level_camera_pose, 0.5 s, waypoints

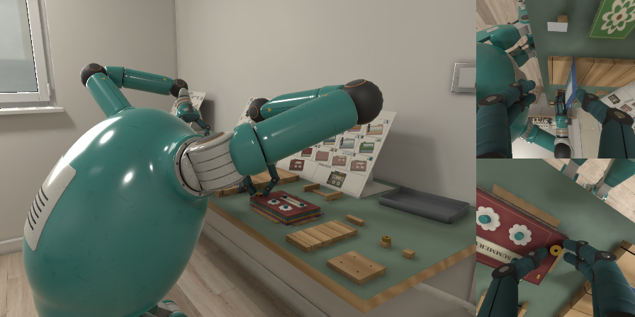R 64 332 966, -1 100 1, -90 -1 43, 24, tips 0 -21 145, 12 20 147, -12 20 146. L -149 230 1218, 34 77 -54, 85 0 53, 62, tips 0 40 146, 12 -39 147, -12 -39 147. Base. Camera 378, 0 24 97, 100 0 0
R516583491499600501410499543024t500500500i500500500m500500500 L463558555534577446585500553062t500500500i500500500m500500500 B500500500

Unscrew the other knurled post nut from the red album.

R516584491499600501409499541005t500509500i500489500m500491500 L463557554534577446585500553063
